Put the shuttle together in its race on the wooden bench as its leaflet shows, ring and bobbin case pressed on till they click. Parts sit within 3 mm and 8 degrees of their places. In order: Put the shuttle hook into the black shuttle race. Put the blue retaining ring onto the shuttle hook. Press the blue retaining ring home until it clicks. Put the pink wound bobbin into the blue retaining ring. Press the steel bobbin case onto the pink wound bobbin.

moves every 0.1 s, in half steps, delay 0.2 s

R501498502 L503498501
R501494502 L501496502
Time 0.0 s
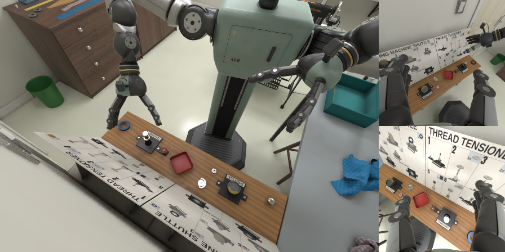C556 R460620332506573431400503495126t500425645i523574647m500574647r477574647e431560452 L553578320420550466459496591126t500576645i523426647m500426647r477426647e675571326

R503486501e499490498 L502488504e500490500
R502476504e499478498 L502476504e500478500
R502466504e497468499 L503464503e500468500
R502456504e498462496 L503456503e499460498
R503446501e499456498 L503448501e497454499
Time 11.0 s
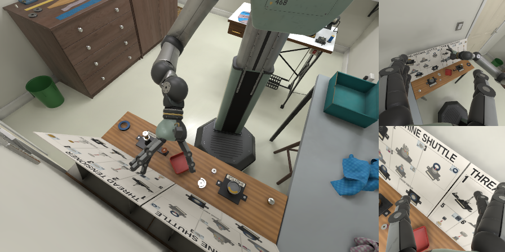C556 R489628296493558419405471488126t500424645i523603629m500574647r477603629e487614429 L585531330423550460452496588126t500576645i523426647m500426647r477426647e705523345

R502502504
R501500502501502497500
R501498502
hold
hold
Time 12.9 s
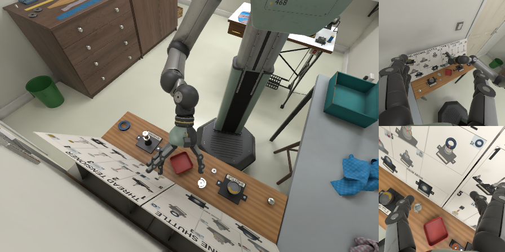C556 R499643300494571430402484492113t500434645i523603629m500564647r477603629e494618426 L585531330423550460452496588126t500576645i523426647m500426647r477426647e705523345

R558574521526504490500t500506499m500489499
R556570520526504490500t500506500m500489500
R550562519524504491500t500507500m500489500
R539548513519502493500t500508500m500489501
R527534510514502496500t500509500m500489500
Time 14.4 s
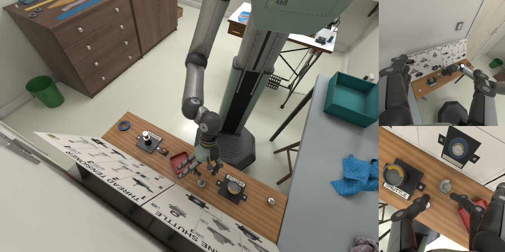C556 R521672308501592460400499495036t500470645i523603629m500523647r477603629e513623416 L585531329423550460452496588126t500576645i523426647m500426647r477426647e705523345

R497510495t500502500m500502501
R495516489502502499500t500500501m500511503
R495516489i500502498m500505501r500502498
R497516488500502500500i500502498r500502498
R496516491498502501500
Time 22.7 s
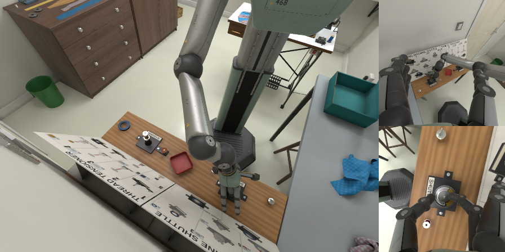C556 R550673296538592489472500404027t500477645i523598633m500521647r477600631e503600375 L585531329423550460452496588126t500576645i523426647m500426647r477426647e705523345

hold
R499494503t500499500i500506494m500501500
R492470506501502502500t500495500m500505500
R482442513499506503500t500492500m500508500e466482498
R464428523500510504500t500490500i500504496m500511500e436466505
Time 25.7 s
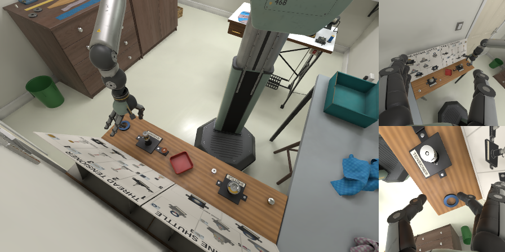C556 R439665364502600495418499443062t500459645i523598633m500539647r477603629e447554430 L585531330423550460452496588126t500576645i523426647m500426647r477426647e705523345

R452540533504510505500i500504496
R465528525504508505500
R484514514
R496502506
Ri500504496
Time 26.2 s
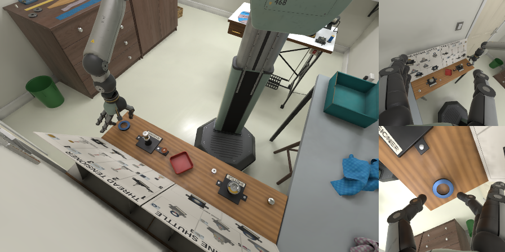C556 R426675372499600499413499450062t500459645i523598633m500539647r477603629e448558429 L584531330423550460452496588126t500576645i523426647m500426647r477426647e705523345

hold
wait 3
R502496499i500504496
hold
hold
R503498501
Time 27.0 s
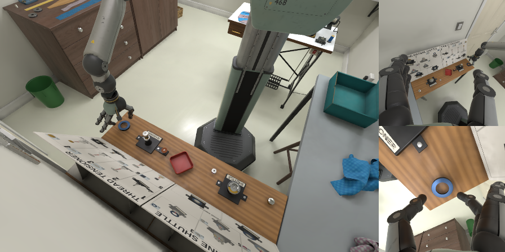C556 R426675372499600499413498450062t500459645i523597634m500539647r477603629e448558429 L584531330423550460452496588126t500576645i523426647m500426647r477426647e705523345

Ri500504497
R503508501
R501526502
R500534500i500504496
R500530500498500501500
R501524502i500504497
R502522504i500502498
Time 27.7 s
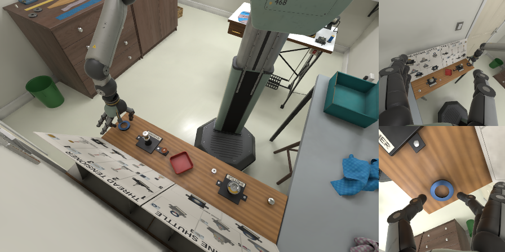C556 R426680371499600499413499450062t500459645i523600632m500539647r477603629e449562427 L585531330423550460452496588126t500576645i523426647m500426647r477426647e705523345

R501516502i500504497
hold
Ri500501499
hold
Ri500501499
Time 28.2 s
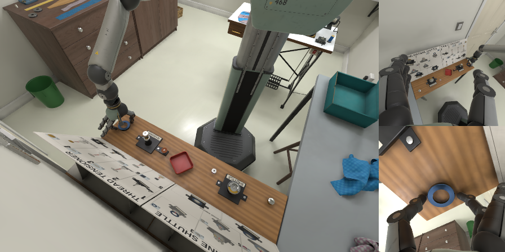C556 R425685372499600499413498450063t500459645i523602629m500539647r477603629e450565425 L585531330423550460452496588126t500576645i523426647m500426647r477426647e705523345

Rt500503500m500497500
Rt500505500m500495500
hold
Rm500495500
R503502501t500505500m500495500
Rt500505500m500495500
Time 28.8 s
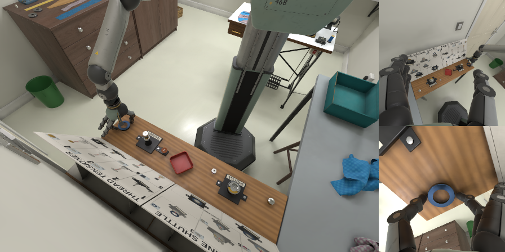C556 R426685372499600499413498450059t500460645i523601631m500536647r477603629e450565425 L585531330423550460452496588126t500576645i523426647m500426647r477426647e705523345

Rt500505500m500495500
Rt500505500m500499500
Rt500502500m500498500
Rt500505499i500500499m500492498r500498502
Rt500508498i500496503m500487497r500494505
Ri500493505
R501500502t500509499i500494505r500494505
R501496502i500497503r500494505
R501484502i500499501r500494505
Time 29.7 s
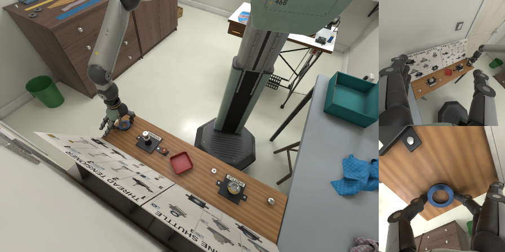C556 R426685372499600499413499450052t500462645i523594636m500531646r477598633e450565425 L585531330423550460452496588126t500576645i523426647m500426647r477426647e705523345

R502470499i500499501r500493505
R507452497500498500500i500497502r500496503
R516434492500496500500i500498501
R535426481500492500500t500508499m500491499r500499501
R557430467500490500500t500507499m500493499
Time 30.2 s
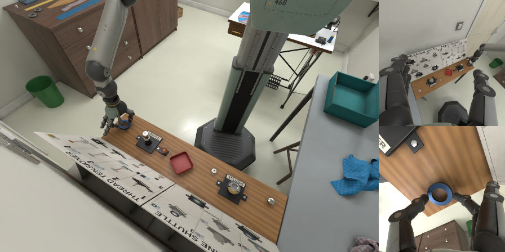C556 R426677371499600499414498449038t500468644i523588641m500524644r477590639e448559428 L584531330423550460452496588126t500576645i523426647m500426647r477426647e705523345

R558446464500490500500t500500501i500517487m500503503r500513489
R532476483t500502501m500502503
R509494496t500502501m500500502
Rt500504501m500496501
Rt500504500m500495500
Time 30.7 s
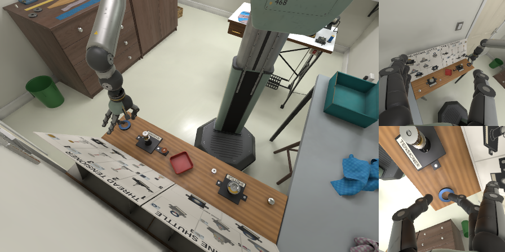C556 R437665365498600498417498444031t500472644i523595636m500521646r477597633e447556429 L585531329423550460452496588126t500576645i523426647m500426647r477426647e705523345

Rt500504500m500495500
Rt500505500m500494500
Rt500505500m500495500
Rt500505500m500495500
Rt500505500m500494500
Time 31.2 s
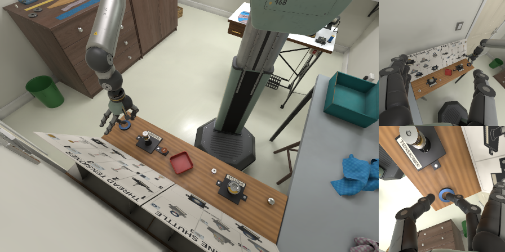C556 R437665365499600499417498444020t500477645i523600632m500515647r477602629e447556429 L584531330423550460452496588126t500576645i523426647m500426647r477426647e705523345

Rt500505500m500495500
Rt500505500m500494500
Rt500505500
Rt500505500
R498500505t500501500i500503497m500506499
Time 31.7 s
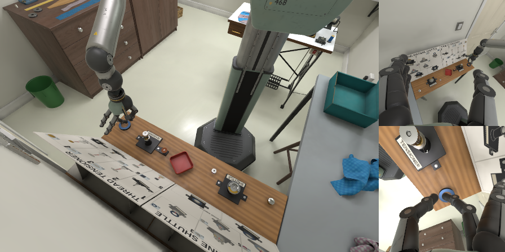C556 R437665365499600499417498444005t500484645i523600631m500507647r477602629e447556429 L584531330423550460452496588126t500576645i523426647m500426647r477426647e705523345

R485514516500504500500t500496500m500510500
R472526526500508500500t500492500m500513500
R466534531500508500500t500489500i500504497m500513500
R466534531500508500500t500488500m500513500
R472530526500506500500t500488500i500502498m500512500
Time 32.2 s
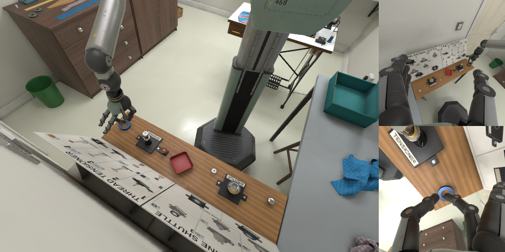C556 R433668367499600499416498446011t500485645i523600631m500513647r477602629e448556429 L585531330423550460452496588126t500576645i523426647m500426647r477426647e705523345

R480520518500504500500t500488500m500512500
R490508511t500487500m500512500
Rt500487500m500512500
Rt500491500
hold
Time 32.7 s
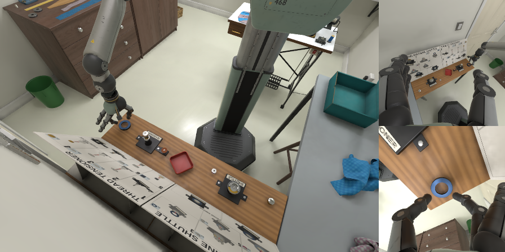C556 R426675373499600499413499450046t500468645i523603629m500531647r477602629e448559429 L584531330423550460452496588126t500576645i523426647m500426647r477426647e705523345

hold
R503516501
R502534499
R504534498498500501500
R503526501
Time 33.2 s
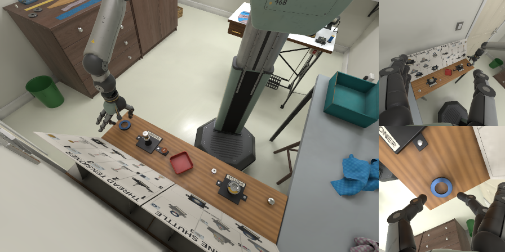C556 R426678373499600499413499450062t500460645i523603629m500539647r477602629e449561428 L585531330423550460452496588126t500576645i523426647m500426647r477426647e705523345

R502522504
R503520503
R503510503
R503502501
R503502501
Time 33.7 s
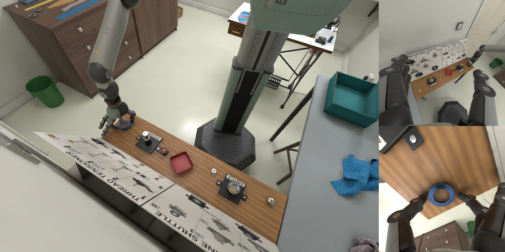C556 R426685373499600499413498450062t500459645i523603629m500539647r477602629e450564427 L585531330423550460452496588126t500576645i523426647m500426647r477426647e705523345

hold
Rt500502500m500498500
Rt500505500m500495500
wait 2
Rt500505500m500495500
Rt500505500m500495500
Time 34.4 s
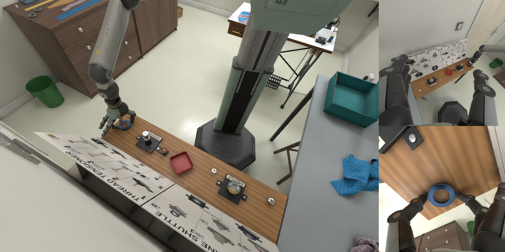C556 R426685373499600499413499450059t500460645i523603629m500537646r477602629e450565426 L585531330423550460452496588126t500576645i523426647m500426647r477426647e705523345

Rt500505500m500495500
Rt500505500m500495500
Rt500501500m500499500
Rt500504499i500498502m500494499r500499501
Rt500508499i500494505m500489498r500496503
Rm500488498r500494505
Rt500509499i500494505r500494505
R503498501i500494505m500489498r500494505
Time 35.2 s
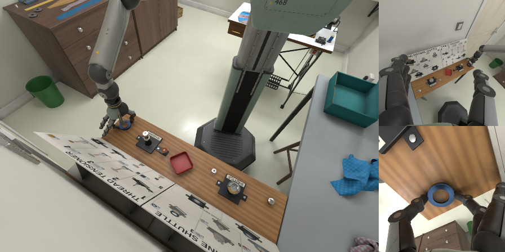C556 R426685373499600499413499450052t500462645i523599632m500532646r477600631e450565426 L585531330423550460452496588126t500576645i523426647m500426647r477426647e705523345

R503494501i500494505r500494505
R501486502t500509499i500493505r500493504
R501478502r500493504
R501472502r500493504
R503472501i500497502r500494504
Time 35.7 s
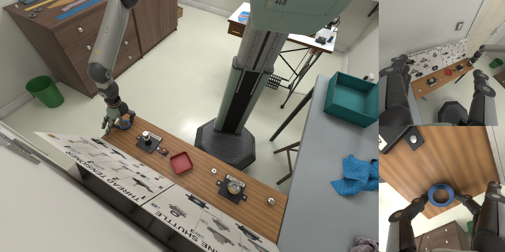C556 R426683373499600499413498450051t500463645i523591639m500532646r477590638e449564427 L584531329423550460452496588126t500576645i523426647m500426647r477426647e705523345

R503482501
Rm500488498r500494503
Rr500493503
hold
R503496501
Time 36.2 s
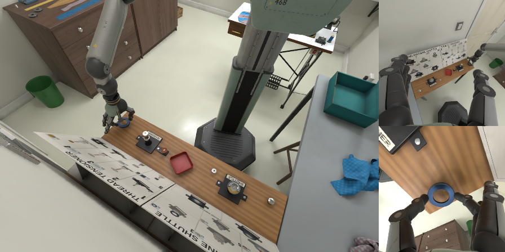C556 R426679373499600498413498450051t500463645i523587641m500532646r477582643e449561429 L585531330423550460452496588126t500576645i523426647m500426647r477426647e705523345

R503492501
R503488501
R503480501
R508468498
R526450486500496500500
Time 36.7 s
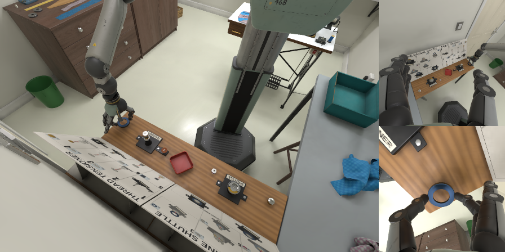C556 R426678373499600498413498450051t500463645i523587641m500532647r477578645e448560429 L585531330423550460452496588126t500576645i523426647m500426647r477426647e705523345

R546438472500490500500
R567440460500486500500
R577448453501486502500
R584458448500486500500
R584466448502486499500
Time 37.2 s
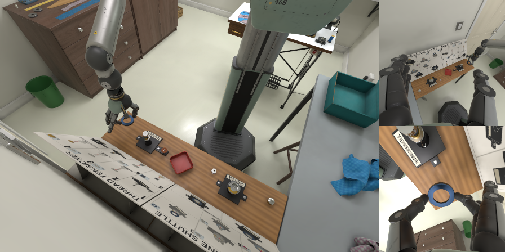C556 R437664366499600498417498444051t500463645i523587641m500533647r477578645e447555431 L585531330423550460452496588126t500576645i523426647m500426647r477426647e705523345

R586472447502486499500
R588476446500486500500e511524447
R588482448500486500500e513526443
R590484447500486500500e517524433
R592486446500488500500e519512423
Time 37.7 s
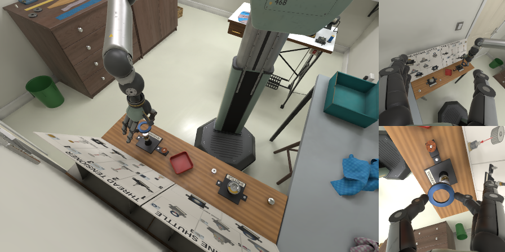C556 R463656349499600498426498432051t500463645i523587641m500533647r477578645e450561418 L584531329423550460452496588126t500576645i523426647m500426647r477426647e705523345

R590486443500488500500e521498417
R588488446500486500500e526492413
R589490445500486500500e531486411
R589494445500486500500e537480408
R589496445500486500500e543476407
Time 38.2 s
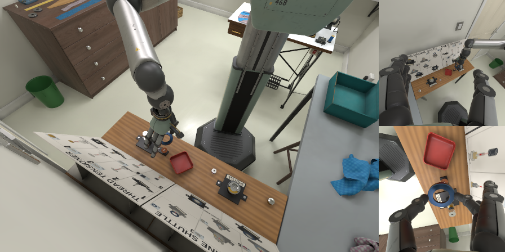C556 R487654334499600498435498424051t500463645i523587641m500532647r477578645e456561397 L585531329423550460452496588126t500576645i523426647m500426647r477426647e705523345

R588498446500486500500e551482410
R588498446500486500500e557496419
R591500445499486498500e562506425
R589502445499488498500
R588504446500486500500
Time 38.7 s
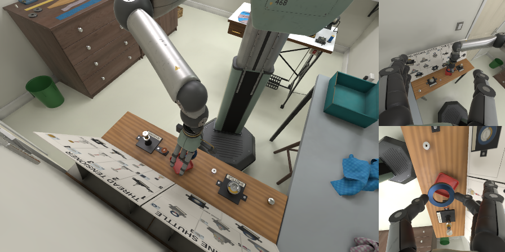C556 R509654320499600499445499417051t500463645i523587641m500532647r477578645e466557378 L585531329423550460452496588126t500576645i523426647m500426647r477426647e705523345

R588508448500486500500
R588512448498486501500
R587516449498486501500
R585520450500486500500
R577524453499488498500e598508455
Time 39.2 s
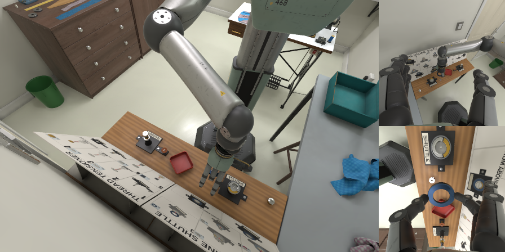C556 R533656305499600499456499410051t500464645i523587641m500532647r477578645e486561360 L585531329423550460452496588126t500576645i523426647m500426647r477426647e705523345

R560526463497490499500
R543526474497492499500
R523526487
R507522497498498501500
R501520502
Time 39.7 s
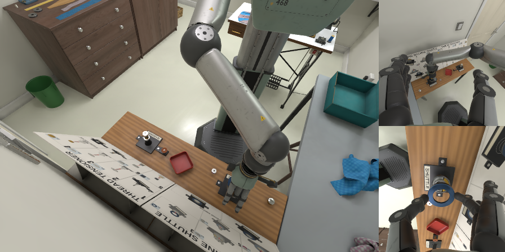C556 R550664294500600499465499406051t500464645i523587641m500532647r477578645e509564350 L585531329423550460452496588126t500576645i523426647m500426647r477426647e705523345

R499520503
R497512503
hold
hold
hold
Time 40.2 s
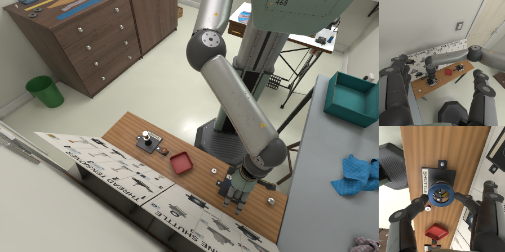C556 R550669294499600499465499406051t500464645i523587641m500533647r477578645e513567350 L585531329423550460452496588126t500576645i523426647m500426647r477426647e705523345

hold
hold
R495498504
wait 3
R503502505
R503506507
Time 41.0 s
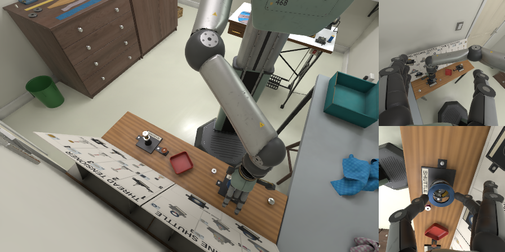C556 R550669294499600499465498406051t500464645i523587641m500532647r477578645e512567350 L585531329423550460452496588126t500576645i523426647m500426647r477426647e705523345

R503506505
hold
hold
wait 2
R499502503
R499508503
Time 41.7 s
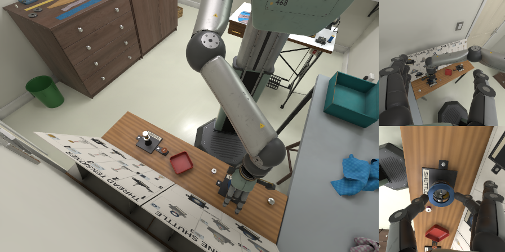C556 R550670294499600499465498406051t500464645i523587641m500533647r477578645e513568351 L585531329423550460452496588126t500576645i523426647m500426647r477426647e705523345

R500512504
R500514504
R499512503
R499506503
hold
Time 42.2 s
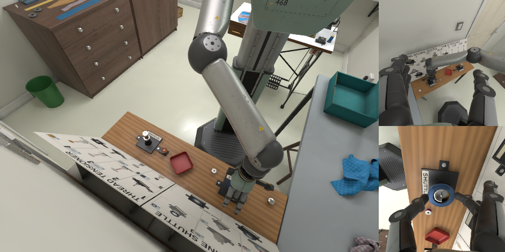C556 R551673294499600499465499406051t500464645i523587641m500533647r477578645e514569351 L585531329423550460452496588126t500576645i523426647m500426647r477426647e705523345

R497500503
hold
Rt500510498i500501499m500484496r500501500
R499502503t500518496i500503498m500473492r500504499
R499504503t500524494i500501499m500464487r500502499
R499512503i500499501m500464487
R499518503t500525493i500497501m500463486r500498501
R497522503m500464487r500498501
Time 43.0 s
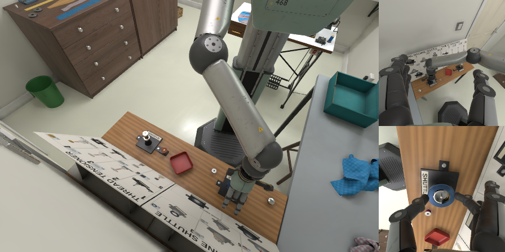C556 R551674294499600499465499406050t500464645i523588640m500532646r477581644e515570351 L585531330423550460452496588126t500576645i523426647m500426647r477426647e705523345

R497528503i500499500
Ri500496502
R498522505t500520496m500473493
R498512505t500507499i500499501m500491499
R498500505t500501500i500502499m500500501r500501500
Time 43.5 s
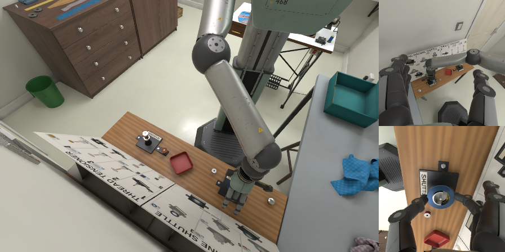C556 R551675294499600498465498406049t500464644i523585642m500531645r477578645e516571351 L585531330423550460452496588126t500576645i523426647m500426647r477426647e705523345

R498492505t500499500m500500501
R498484505m500501500
Rt500499500
R500490504t500498500m500502499r500499500
Rm500502500
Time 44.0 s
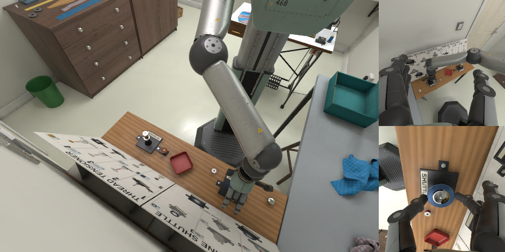C556 R550674294499600499465499406054t500462644i523584642m500533646r477579645e514570351 L585531329423550460452496588126t500576645i523426647m500426647r477426647e705523345

Rt500499500i500502498m500502500r500503498
Ri500510494m500503500r500513493
Ri500513491m500503501r500514492
R497500503i500513491r500513492
R497506503i500505496r500512492
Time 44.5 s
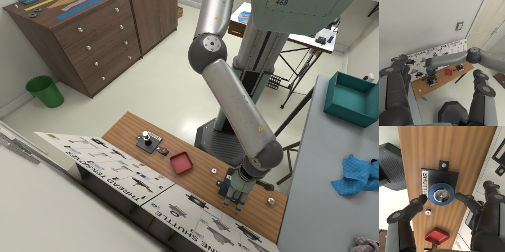C556 R551673294499600499465498406058t500461644i523591638m500536646r477586641e514570351 L585531329423550460452496588126t500576645i523426647m500426647r477426647e705523345

R497512503t500502500i500507494m500498500r500511492
R500508504t500505500m500495500
hold
R501500502t500505500m500495500
Rt500501500m500498500
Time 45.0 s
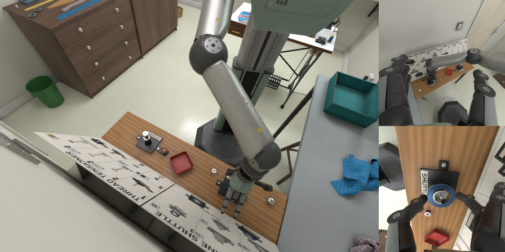C556 R550675295499600499465498406055t500463645i523601630m500535647r477602630e515571351 L585531329423550460452496588126t500576645i523426647m500426647r477426647e705523345

R499498503t500504500i500499501m500493499r500498501
Rt500505500i500495504m500492499r500495504
R499498503t500506499i500493506m500491498r500493506
R499496503t500506499i500493505r500495504
R499494503i500494505r500497502
R499492503t500506499i500494504m500492499
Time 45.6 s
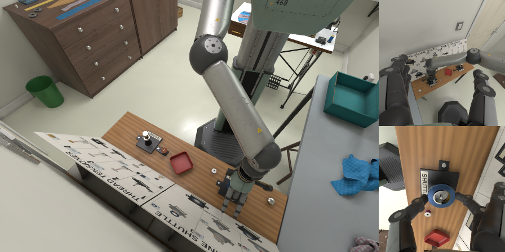C556 R550675294499600499465498406052t500463645i523598633m500533647r477595636e515571351 L585531329423550460452496588126t500576645i523426647m500426647r477426647e705523345

R499492503i500494504r500498501
Ri500497502r500496502
Ri500496502r500495503
Rr500495503
Rt500505500i500498501m500494499
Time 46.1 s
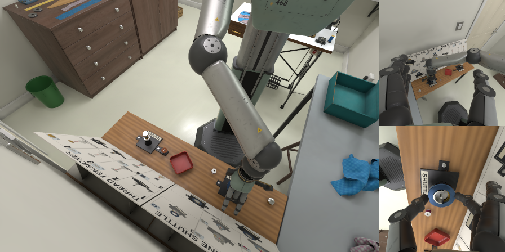C556 R550674294499600499465498406052t500464645i523589639m500533647r477589639e514570351 L585531329423550460452496588126t500576645i523426647m500426647r477426647e705523345

Rt500502500i500502499m500498500r500501500
R499496503t500499500m500501500r500503498
Ri500502499
Rt500499500m500501500
Rt500499500m500501500
Rt500498500m500502500
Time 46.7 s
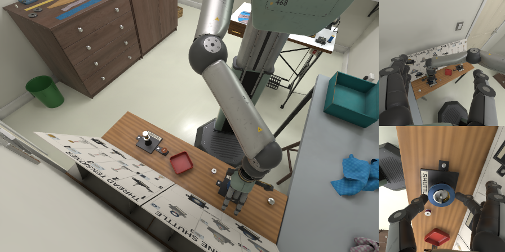C556 R551674294499600498465498406055t500462645i523589640m500535647r477589640e514570351 L585531329423550460452496588126t500576645i523426647m500426647r477426647e705523345

hold
Ri500501499m500502500r500501500
Rt500500499i500507495r500507495
R498496505t500502500i500513490m500498500r500513490
R495480509498504496500t500505500m500494500
R489464514498508490500t500509500m500490499
R475468527494514483500t500511500m500489499
R466480540490520478500t500510500m500495500
